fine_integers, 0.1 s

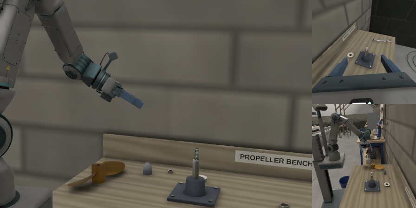R 477 -288 1122, 16 -85 -51, -97 -24 10, 95. Camera -788 -529 1337, 98 14 -17, 15 -99 3
47729,-28759,112151,18179,-13441,9480,9500

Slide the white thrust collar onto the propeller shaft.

50272,-31783,108294,18549,-13818,9252,9100
